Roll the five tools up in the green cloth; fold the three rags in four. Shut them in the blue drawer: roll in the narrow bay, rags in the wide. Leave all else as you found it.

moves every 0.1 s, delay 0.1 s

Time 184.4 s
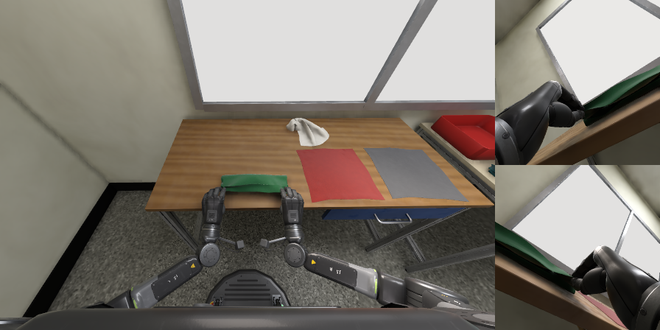C549 R537640335499538592500408538000t514539625i517551625m504549625r488547622l472549610e604617247 L478640335506537593498593463000t516457625i521447626m504451627r488453622l472451609e413625235 E500549

R500498501t501481500i503520501m500525502r499523501l500523500 Lt499522500i500480499m500478500r499478501l500474500
R499498500t500478501i501522500m500520501r501519499 L500498500t499525500i500481499m501476499r501481499l502481499
Rt500484501m500513500l501508499 Lt499517500m501485500
R500499500t500494500i500506499l501506499 L500498501t500506500l501497499
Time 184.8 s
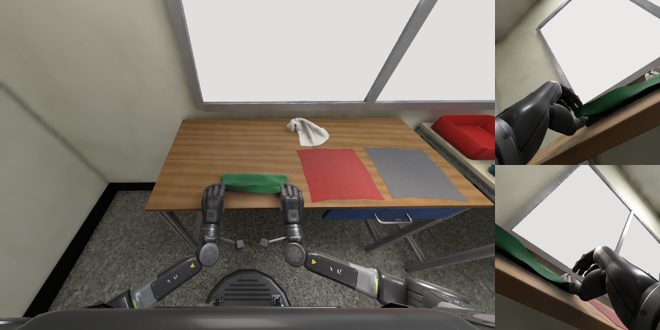C549 R537639335499538593500407538030t515525625i521569626m504570626r487570623l471571610e604617247 L477639335506537593498593463029t515475624i521430626m503432625r487430623l471427610e413625235 E500549

R500499501t500499500
R500498501r500501500 L500498501r500499500l500499500
hold
R500498501
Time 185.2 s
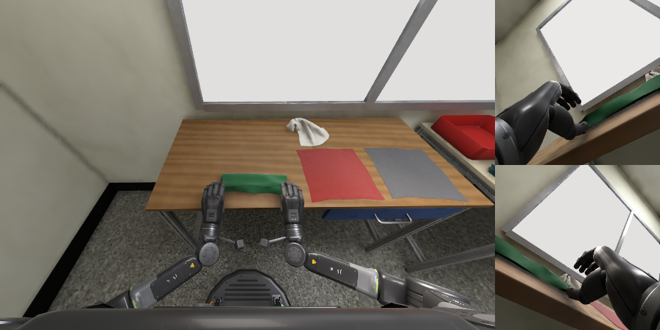C549 R537639335499538592500408538040t515519625i521575625m504574625r488574622l472576609e604617247 L477639335506537593498593463040t515481624i521426626m505426625r488425622l472424609e413625235 E500549

L499499500
R500498500 L500498500
R499498500 L500498501
hold
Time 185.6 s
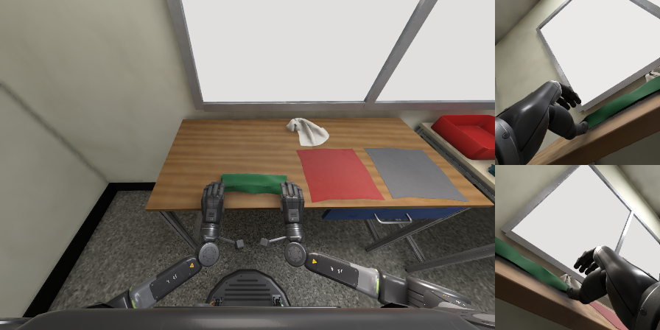C549 R537638335499538593500407538040t515519625i521575625m504574625r488575622l472577609e604617247 L477638335506537593498593463040t515481624i521426626m505426625r488425622l472423609e413625235 E500549

hold
hold
R500499501498500500500 L500499501497500500500
R500498502495500500500 L500498501495500501500
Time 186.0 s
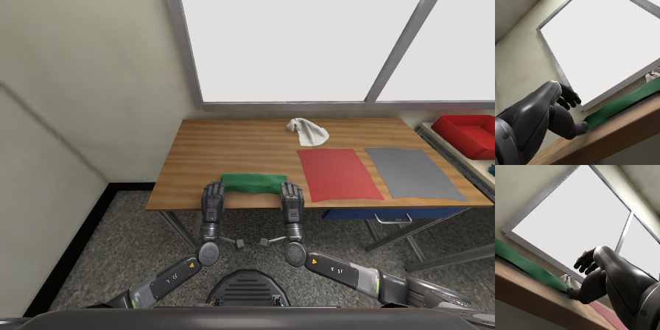C549 R537638335499539592500408539040t515519625i521575625m504574625r488575622l472577609e604616247 L477638335506539592498592462040t515481624i521426626m505426625r488425622l472423609e413625235 E500549

R500498502492500500500 L500497502492500501500
R499497503490500499500 L500497503489500501500
R499496504487500499500e506494504 L501496503486500501500
R499496504484500500500e507493506 L501496503485499501500
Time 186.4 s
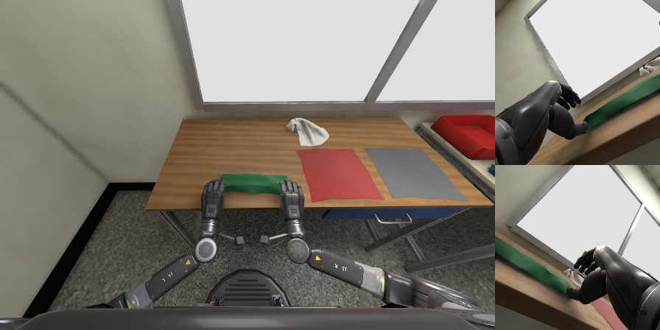C549 R537637335499552585499415552040t515519625i521575625m504574625r488575622l472577609e607615247 L478637336506552585497585448040t515481624i521426626m505426625r488425622l472423609e413625232 E500549

R499495504483500500500 L502495504484499501500
R499495504483500500500 L502496505483500501500
R499496505483500500500 L501496505483500501500
R499496505483500500500 L500497505483500501500
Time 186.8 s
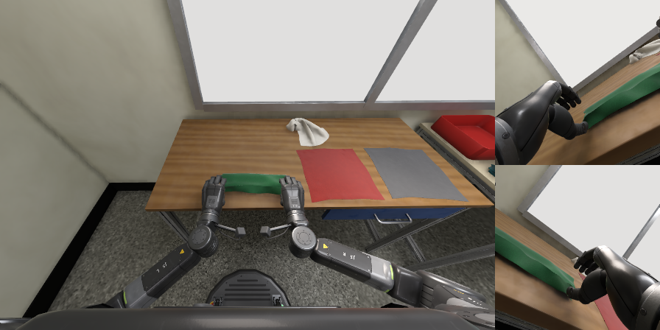C549 R537637336499569572500428569040t515519625i521575625m504574625r488575622l472577609e608613249 L478636337504569572496572431040t515481624i521426626m505426625r488425622l472423609e414626234 E500549

R499496505483500499500 L501496505483500501500
R499497506483500499500 L501497505483500501500
R499497506483500500500 L501497505483500501500
R499497505483500500500e499492521 L500497506483501501500e502495530
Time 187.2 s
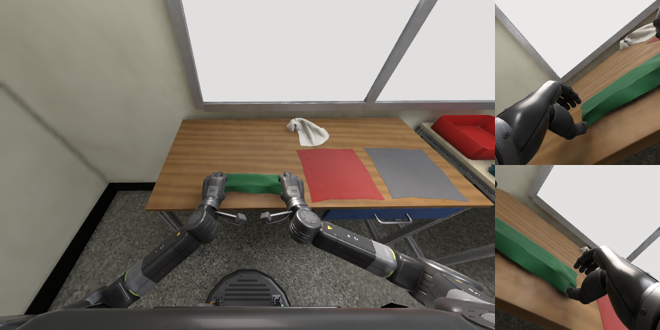C549 R536636338500585552499448585040t515519625i521575625m504574625r488575622l472577609e608611255 L479636338503585553495553415040t515481624i521426626m505426625r488425622l472423609e414625242 E500549

R499498505483500500500e498491523 L500498506483501501500e503494531
R499498506483500500500 L500498506483500501500
R500498506483500500500 L500498506483500501500
R500498506483500500500 L500498506483500501500
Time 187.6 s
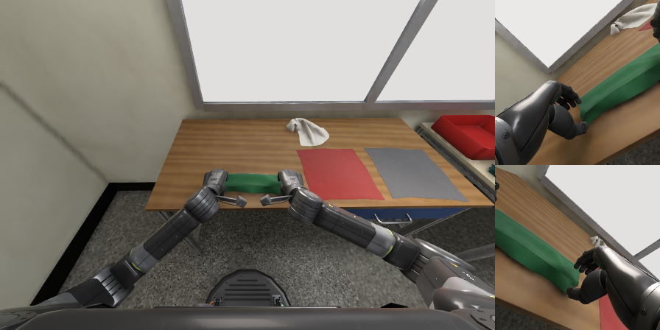C549 R536636339500595530499470595040t515519625i521575625m504574625r488575622l472577609e607607264 L479635339502595530494530405040t515481624i521426626m505426625r488425622l472423609e416623254 E500549

R500499506483500500500 L500498505483500501500
R500499505483500499500 L500499505483500501500
R500500505484500499500 L500500505483500501500
R499501505484500500500 L500502505483500501500
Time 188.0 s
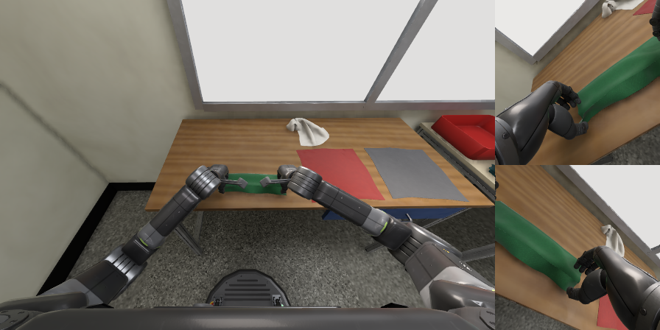C549 R536636340500600505499495600040t515519625i521575625m504574625r488575622l472577609e604605272 L479636340500600505494505400040t515481624i521426626m505426625r488425622l472423609e421621265 E500549

R500505504483500500500 L500506505483500501500
R500508503484500500500 L500509503484500501500
R499509498487500500500 L500509498487500501500
R499507492492500500500 L499506493492500501500
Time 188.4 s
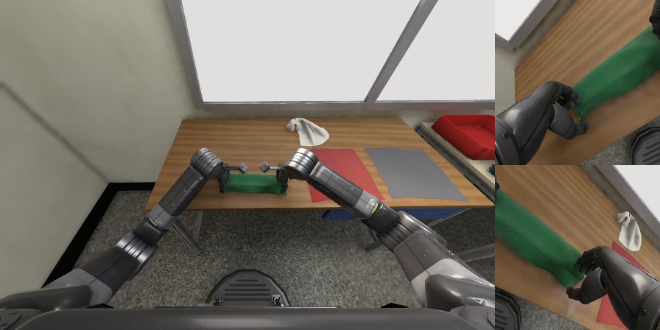C549 R536639340500598479499521598040t515519625i521575625m504574625r488575622l472577609e599603280 L479639340499598479494479402040t515481624i521426626m505426625r488425622l472423609e427618274 E500549

R499504488497500500500 L499504488496500501500
R500502485499500500500 L499502485
R500502485e506500495 L499502485
R500502485 L499502485
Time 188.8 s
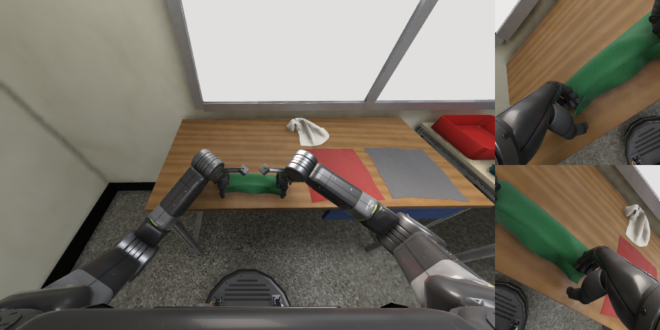C549 R536641335500597476499524597040t515519625i521575625m504574625r488575622l472577609e600603278 L479641335498597475494475403040t515481624i521426626m505426625r488425622l472423609e427619272 E500549

R499502486 L499502486
R499501485 L500502485
R499501485 L500502485m499500500
R499501485 L499501485
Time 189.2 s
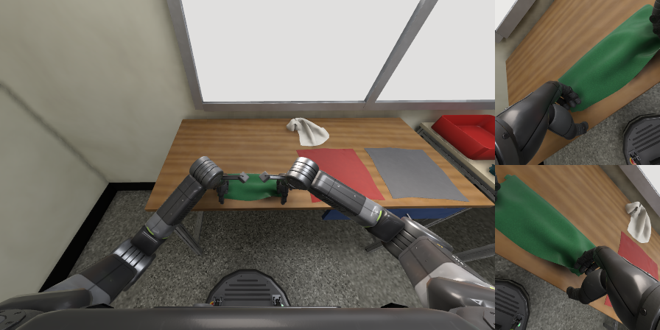C549 R536642329500597476499524597040t515519625i521575625m504574625r488575622l472577609e602604275 L479642329498597476494475403040t515481624i521426626m504426625r488425622l472423609e425621268 E500549

R499499486501500500500 L499499485501500500500
R499496486502500500500 L499496486502500500500
R500491489504500500500 L499491489504500499500
R500488492505500500500 L500487492505500499500
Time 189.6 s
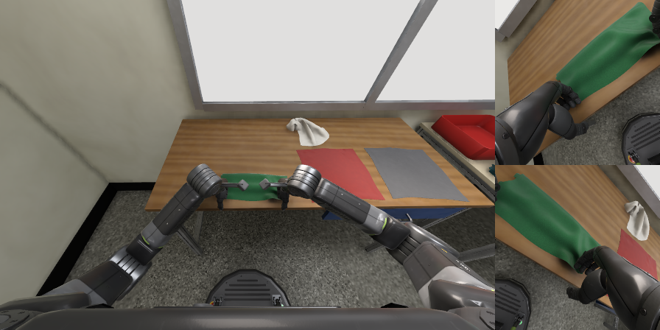C549 R536641324500598478499522598040t515519625i521575625m504574625r488575622l472577609e603605273 L478641324498598478494478403040t515481624i521426626m504426625r488425622l472423609e424622265 E500549

R500488494504500500500 L500488494505500500500
R499490495504500500500 L500490495504500500500
R499492496503500500500 L499492497503500500500e495498500
R499494497502500500500 L499494498
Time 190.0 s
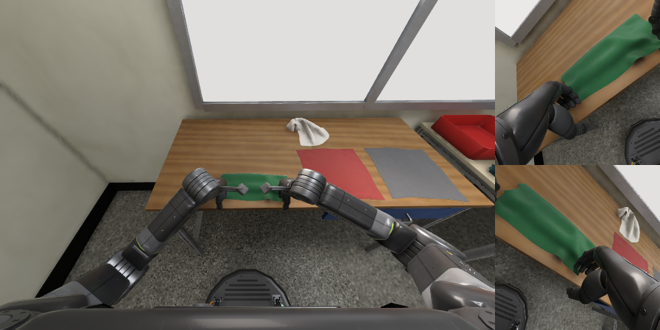C549 R536637322500599485499515599040t515519625i521575625m504574625r488575622l472577609e605605271 L478637322499599485494485401040t515481624i521426626m504426625r488425622l472423609e422622263 E500549

hold
R500499500
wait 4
R499499499
L500499499
R499499499
hold
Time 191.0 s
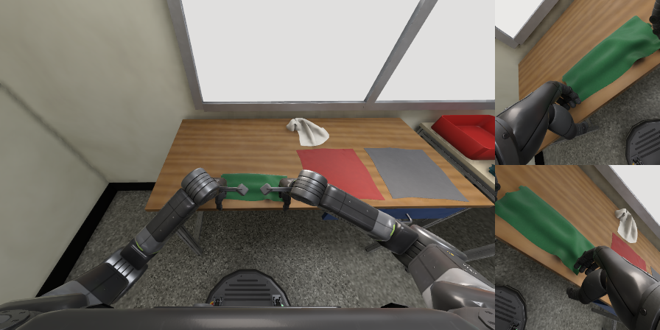C549 R536636322500599486499514599040t515519625i521575625m504574625r488575622l472577609e606604271 L478636322499599485494485401040t515481624i521426626m504426625r488425622l472423609e421622264 E500549

hold
R502498500 L501498502501500500500t500505500i500495500m500494500r500494500l500494500
R504497502 L502497505t500511500i500489500m500488500r500489500l500490500
R507495503501500500500 L504496508502500500500t500516500i500484500m500484500r500485500l501488499
R509494505 L506494511502499499500t500518500i500483500m500483500r500483500l501487497
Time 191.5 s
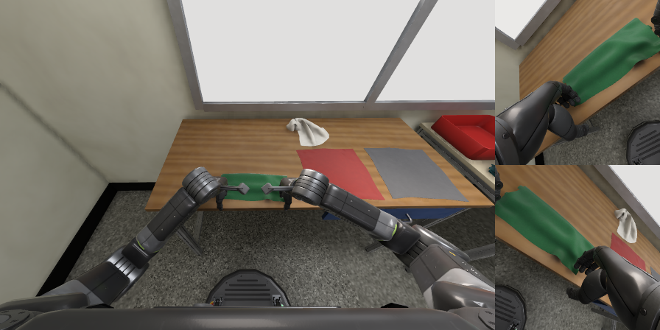C549 R537635322500599487499513599040t515519625i521575625m504574625r488575622l472577609e607604271 L479635324499599487494487401061t515491625i521415626m504415625r488414622l472413609e423621265 E500549

R512492505502500500500 L508492514502499499500t500517500i500483500m500483500r500483500l500487496
R514492506 L509492516503500500500t500516498i500488499m501484500r500485500l500488495
R514492507502500500500 L510491517503500500500i500492498r500490499l499491495
R514491507 L509491517503499500500
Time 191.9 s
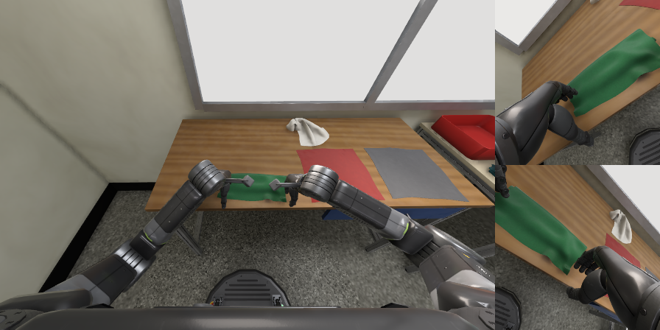C549 R543632325500599489499511599040t515519625i521575625m504574625r488575622l472577609e611600269 L483632331499600490495490401096t515511623i521399626m504395625r488395622l473399604e427620270 E500549

R514491506502500499500 L510491517503499499500m500499500
R514491507 L511493516503499499500
R514492507502500500500 L513494515503500500500
R515493507 L514496515503500500500e507491515
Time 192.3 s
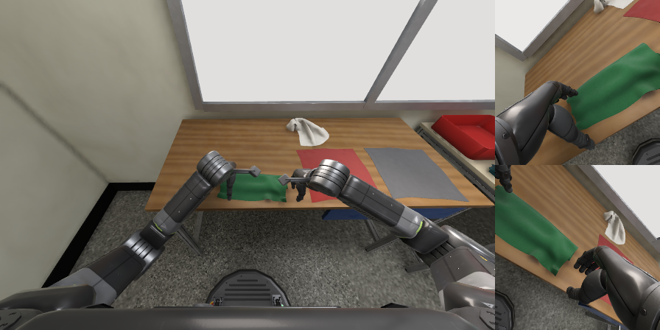C549 R548629328501600491499509600040t515519625i521575625m504574625r488575622l472577609e614598268 L488629337500600494496494400096t515512623i521399626m504394625r488393621l473399604e431619274 E500549

R515494506501500500500 L516497513e503488518
R516495507 L517499512502499500500e502487519
R515496507 L518501511e504488517
R515497507 L518501511502499499500e509491512
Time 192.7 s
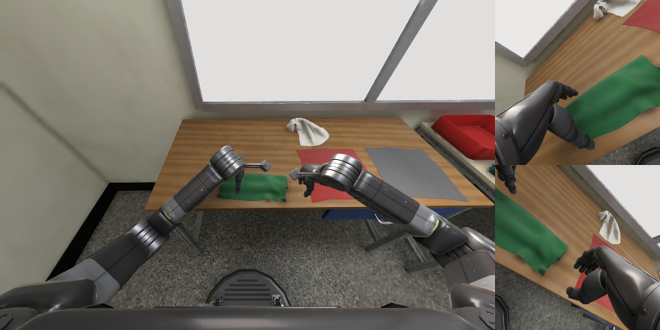C549 R555627331501600492499508600040t515519625i521575625m504574625r488575622l472577609e618594266 L495629343499600497496497400096t515513623i521399626m504394625r488393621l473399604e433614282 E500549

R516498507 L518501510
R516499507 L518501509
R516499507 L518502509502500500500
R515498507 L518503510
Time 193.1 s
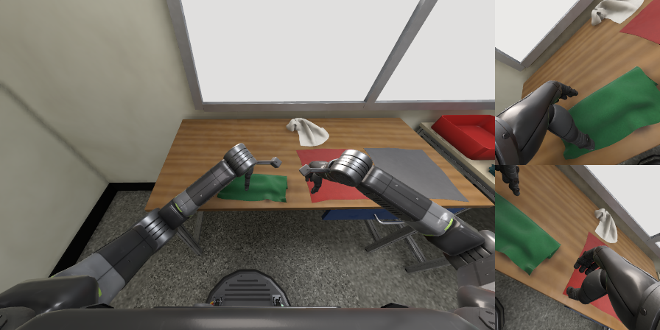C549 R562627335500600492499508600040t515519625i521575625m504574625r488575622l472577609e622591263 L503630348500600498497498400096t515513623i521399626m504394625r488393621l473399604e438611286 E500549

R515499507 L516506509
R515499507 L513510508501499499500
R513499505 L507512504
R511498504 L502513500501500500500
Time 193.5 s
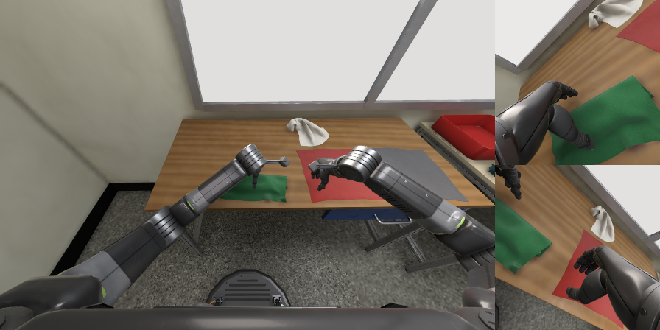C549 R569627338500600492499508600040t515519625i521575625m504574625r488575622l472577609e624588261 L510634352500600500498500400096t515513623i521399626m504394625r488393621l473399604e444611287 E500549

R507498503 L499510499
R505498502 L499508499
R503499501e503495499
hold
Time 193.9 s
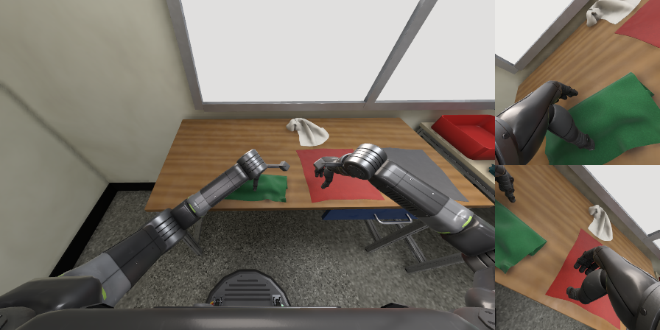C549 R573627339501600492499508600040t515519625i521575625m504574625r488575622l472577609e626586260 L510638352500600500498500400096t515513623i521399626m504394625r488393621l473398604e445612286 E500549

hold
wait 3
R498498498
L498498499
hold
